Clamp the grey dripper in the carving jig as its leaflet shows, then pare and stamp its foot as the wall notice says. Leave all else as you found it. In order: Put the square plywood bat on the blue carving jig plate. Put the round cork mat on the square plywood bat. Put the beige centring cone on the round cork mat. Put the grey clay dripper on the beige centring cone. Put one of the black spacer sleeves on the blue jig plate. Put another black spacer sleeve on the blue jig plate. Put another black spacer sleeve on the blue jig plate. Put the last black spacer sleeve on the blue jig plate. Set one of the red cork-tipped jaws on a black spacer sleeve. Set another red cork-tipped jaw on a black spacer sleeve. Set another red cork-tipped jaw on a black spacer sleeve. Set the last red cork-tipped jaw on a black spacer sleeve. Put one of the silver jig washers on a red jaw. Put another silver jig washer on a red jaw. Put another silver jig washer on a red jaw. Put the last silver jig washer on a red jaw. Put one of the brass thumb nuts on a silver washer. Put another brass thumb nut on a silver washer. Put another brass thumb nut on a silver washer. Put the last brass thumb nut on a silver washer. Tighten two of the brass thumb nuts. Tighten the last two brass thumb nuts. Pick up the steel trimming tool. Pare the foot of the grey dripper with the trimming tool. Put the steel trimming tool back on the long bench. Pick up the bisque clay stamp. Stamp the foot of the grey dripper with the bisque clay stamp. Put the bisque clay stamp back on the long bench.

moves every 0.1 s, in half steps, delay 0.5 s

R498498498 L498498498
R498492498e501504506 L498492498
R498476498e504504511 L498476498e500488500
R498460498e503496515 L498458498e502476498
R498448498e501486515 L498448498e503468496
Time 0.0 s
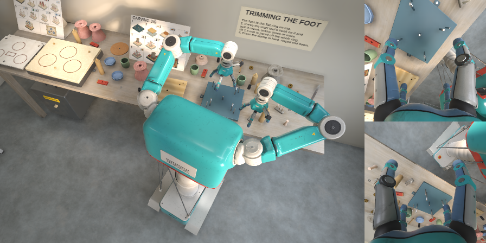C559 R591751412500600500414500551126t500427623i572500623m500572623r428500623e648709369 L556753468500600499586500449126t500573623i573500623m500427623r427500623e488711490

R498448500e500480512 L498448498e501464496
R498458500e500480510 L500458500e501468496
R500462500e500482508 L500462500e500470498
R500466498e500484508 L500466498e500472498
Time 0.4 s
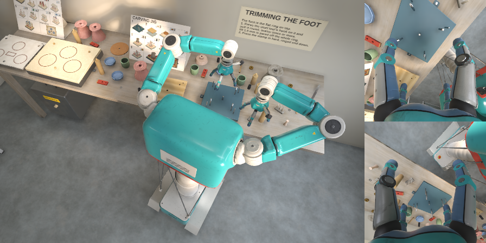C559 R591747412499600500414500551126t500427623i572500623m500572623r428500623e648709371 L556749468500600499586500449126t500573623i573500623m500427623r427500623e488708490

R500476500e502488509 L500476498e500478500
Re503498505
hold
hold
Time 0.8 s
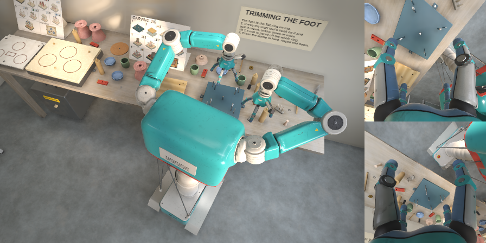C559 R591738412499600499414500551126t500427623i572500623m500572623r428500623e648705372 L556740468500600499586500450126t500573623i573500623m500427623r427500623e488703489

hold
hold
R498496498 B500500503
B501500513
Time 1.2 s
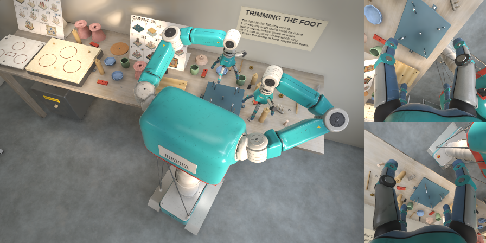C559 R591735412499600499414500551126t500427623i572500623m500572623r428500623e648703374 L557737468500600499586500449126t500573623i573500623m500427623r427500623e488698489

B503500530
L496498499 B504501546
R498498502 L496498501 B504502557
B505504564
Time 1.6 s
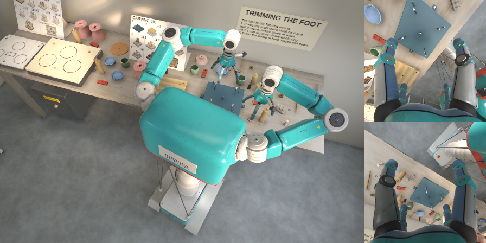C559 R591735412499600499414500551126t500427623i572500623m500572623r428500623e648703374 L557737468500600499586500449126t500573623i573500623m500427623r427500623e488698489

R498498502 B506506568
B506508566
L500498502 B505510560
B505513551
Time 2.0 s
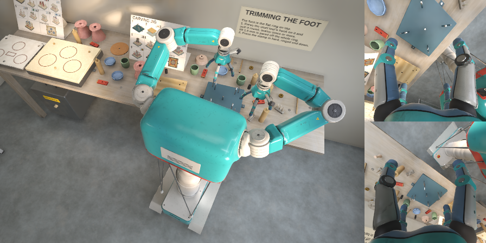C559 R588735422499600499408500540126t500427623i572500623m500572623r428500623e649703392 L547737474500600499592500460126t500573623i573500623m500427623r427500623e476698487

B504515540
L500498500 B503517526
B501518515
R502496492
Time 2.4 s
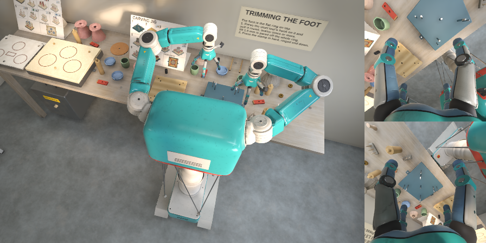C559 R579735440500600499402500520126t500427623i572500623m500572623r428500623e646703423 L528737482500600499598499480126t500573623i573500623m500427623r427500623e457698479

hold
hold
hold
L500498498
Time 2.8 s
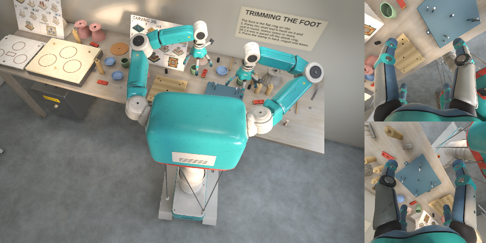C559 R575735447500600499401500512126t500427623i572500623m500572623r428500623e643703434 L521737484500600499599499488126t500573623i573500623m500427623r427500623e450698475

hold
hold
hold
R482506511500506502500t500502500i499500500m500499500r501500500e490492508 L483508505498496498500t500498500i498500500m500502500r502500500 B500500500
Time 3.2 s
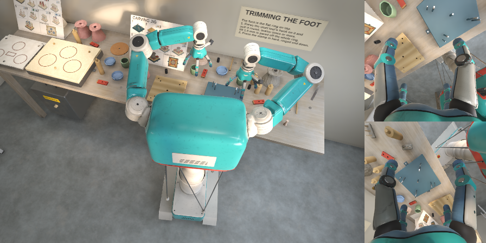C559 R575735446500600499401500512126t500427623i572500623m500572623r428500623e643703434 L521737483500600499599500489126t500573623i573500623m500427623r427500623e450698474

R462516519501514504500t500510500i490500500m500490500r510500500e480488518 L462516509499490496500t500490500i490500500m500510500r510500500
R439524531503520507500t500512500i488500500m500488500r512500500e462498537 L438524512499484494500t500488500i488500500m500512500r512500500
R426532544502526509500t500511500i489500500m500489500r511500500e453512550 L433532519498482491500t500489500i489500500m500511500r511500500
R416542552502532513500t500508499i490500499m500490499r510500499e440520555 L425542526496480491500t500492500i489500500m500511500r511500500
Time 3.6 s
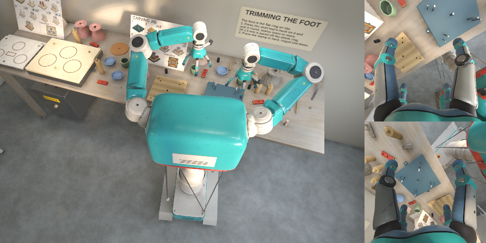C559 R575735446500600499401500511126t500427623i572500623m500572623r428500623e643703435 L521737483500600499599500489126t500573623i573500623m500427623r427500623e450698474

R408542551502534513500t500506500i491500500m500491500r509500500 L418542522496478489500t500494500i491500500m500509500r510500500
R407540549502534513500t500505500i496500500m500496500r504500500 L413540519494476489500t500495500i496500500m500504500r504500500
R406540552500532512500t500505500i496500500m500496500r504500500 L408542522494476489500t500495500i496500500m500504500r504500500
R407542557500532512500t500501501i490500500m500490500r510500500e426542544 L407544526494476491500t500502500i494500500m500506500r506500500
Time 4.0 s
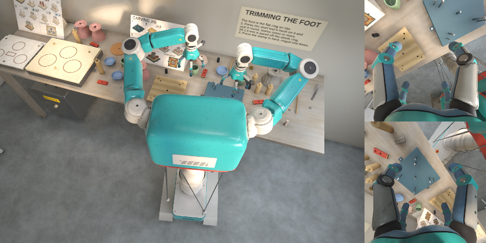C559 R563740453495600500403495525109t500439623i561500624m500561624r439500624e635703442 L509742486505600498600495500109t500561623i561500623m500439623r439500623e436703473

R405542556499532514500t500498500i498500500m500498500r502500500 L407546524494474491500t500493501i480500499m500520499r520500499
R406542552499532514500t500501500i499500500m500499500r501500500 L408544522492474490500t500498500i499500500m500501500r501500500
R406540552497532514500i503500500m500503500r497500500 L408544522492476490500t500489499i490500499m500510499r510500499
R405542554497532514500 L414548523492478490500t500501499i509500500m500491500r491500500
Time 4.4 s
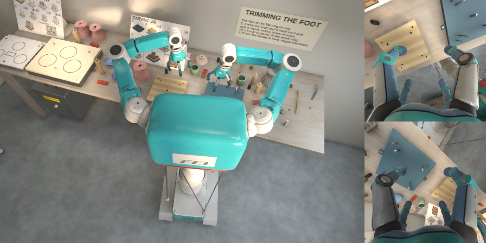C559 R543750465487599502413488548095t500446623i554500623m500554623r446500623e621708453 L492752491514599496598487517095t500554624i554500623m500446623r446500623e417710469

R409546555497532514500 L422554521493480493500
R419552549498528512500t500501500 L436562516495484495500r491500500
R429562541498524512500 L449566512495486495500
R447572530498518510500 L464570509497490495500
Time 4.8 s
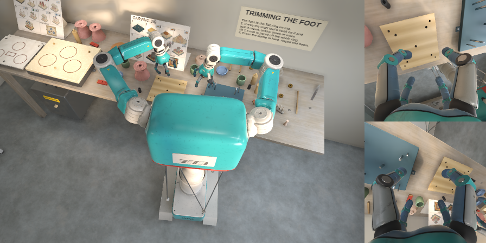C559 R525759475480598504427482566091t500446624i550500623m500550623r450500623e609715459 L475761496521598494592482534081t500551624i544500624m500456624r456500624e404715463

R463580521499512506500 L474572505498494498500
R480582510499506504500e479544494 L485570501498496500500
R491580502e489540494 L492566500
R500566500 L498556500
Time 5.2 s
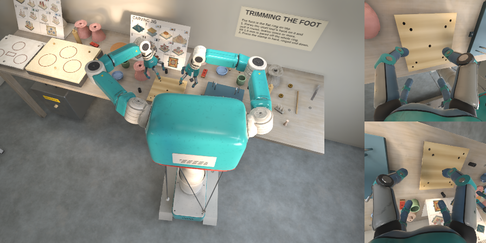C559 R505772487472596507447479582090t500448623i551500623m500551623r449500623e589725462 L458775501528596492585479548089t500552623i551500623m500449623r449500623e392723454

R500550498 L500542498
R500524500 L500522498
hold
R500496498
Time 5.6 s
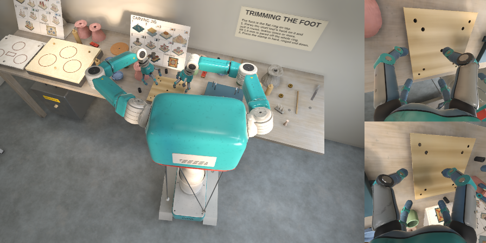C559 R499790491470595507452478585090t500448623i551500623m500551623r449500623e583735461 L454791503530595492583478551089t500552623i551500623m500449623r448500623e391729452

hold
R500498498500502500500
hold
L500494498
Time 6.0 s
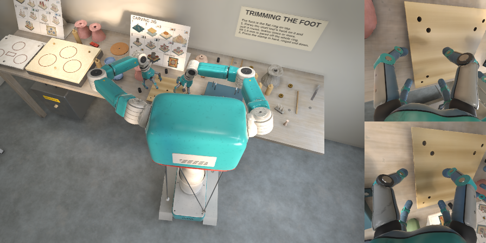C559 R500797491470595507452478585090t500448623i551500623m500551623r449500623e583739460 L454797503530595492583478552089t500552623i551500623m500449623r448500623e392733453

L499494496
L499494496
L500496498
hold
hold
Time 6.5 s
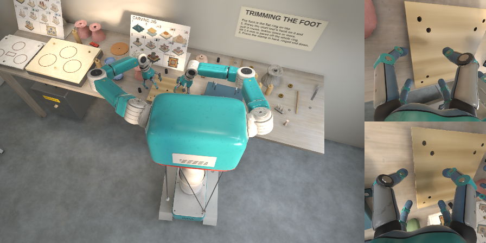C559 R500797491470595508453478586090t500448623i551500623m500551623r449500623e583739460 L454797503530595492583478552089t500552623i551500623m500449623r448500623e392733453

R495512503 L498512500
R491528506 L498528502502500498500
R489536506 L498536502e504512501
R491534504498500500500 L500532500
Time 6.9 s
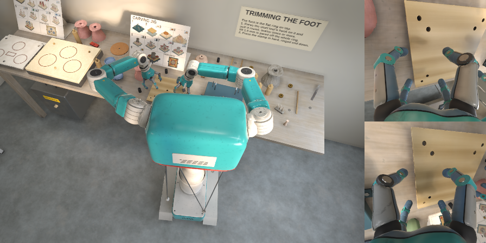C559 R500797491470595508453478586090t500448623i551500623m500551623r449500623e583739460 L454797502530595492583478551089t500552623i551500623m500449623r448500623e392732452

R491528502 L504526499
R492522500 L509520496
R487512502 L511508496
R485504503 L515502495
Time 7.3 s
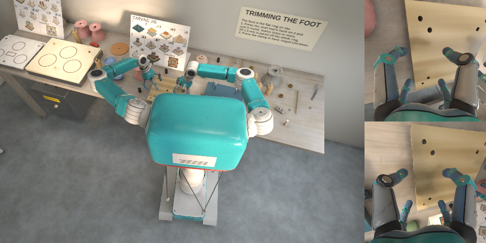C559 R499800492470595508453478586090t500448623i551500623m500551623r449500623e581741460 L454800503530595492583478551089t500552623i551500623m500449623r448500623e392734452

R483498503 L518498493
R481496502 L518498493
R484494501502498502500t500502500
Rt500504500r505500500 Li496500500
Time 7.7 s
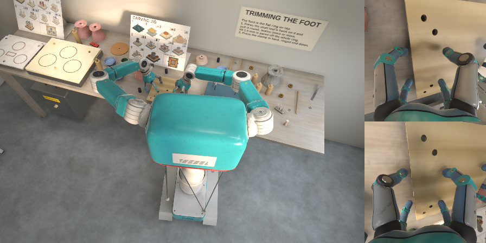C559 R496808493470595507453479586090t500448623i551500623m500551623r449500623e577745458 L455807503530595493583477551089t500552623i551500623m500449623r448500623e394737453

Rt500508501i496500500m500496500 Li495500500m500505500
R492494498t500512501i490500500m500490500r511500501 Li494500500m500506500
Rt500514500i487500499m500487499r514500500 Li493500500m500507500
R492492498t500512500i491500500m500491500r513500501 L511492496m500508501
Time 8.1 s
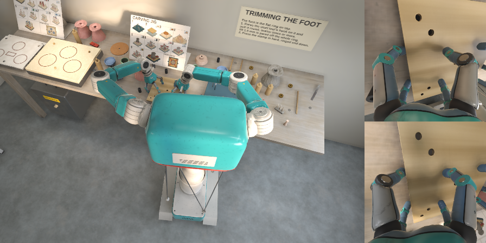C559 R495809493471596506453480586093t500445623i551500623m500551623r445500623e574745458 L457807502529595493583478552093t500552623i555500623m500445623r448500623e394737454

R493482496t500509500i498500500m500497500r509500501 L511482496i492500501m500509501
R493470496t500507500i503500500m500501500r506500501 L511468496i491500501m500510501
R490452498t500505500i504500500m500503500r504500500 L511450496i490500501
R490438498i506499500m499504500r502499500 L511436496m500511500
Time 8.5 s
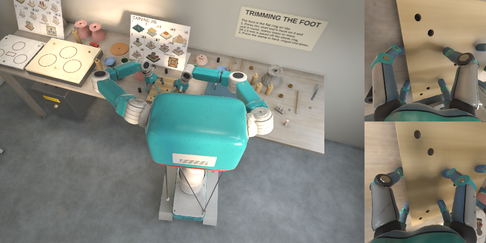C559 R494809494471595506452480585089t500445623i547500623m500548623r445500623e573745458 L457807502529595493583478552094t500552623i556500623m500444623r448500623e394737454

R493426496t500504500i505499500m499505500r502499500 L511424496i489500500m500511500
R495418497i503500500r502499500e506454511 L513418495m500512500
R506418499r502499500e516452511 L525418497i489500500m500512500
R522424500500502502500r502499500 L541424498500502498500i489500500
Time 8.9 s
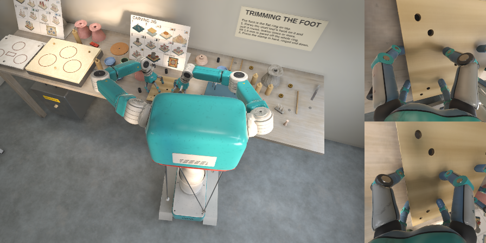C559 R494805493470595507452479585086t500446623i545500623m500545623r446500623e575742459 L457804502529595493583478552094t500552623i555500623m500445623r448500623e394735454

R549444500500504502500t500504500i501500500 L569444502i488500500m500513500
R571468500 L589466502500504498500
R581484502502504502500t500505501 L602484502m500514500
R584492501t500507501i498500500m500498500r505499501 L604490503i488500501
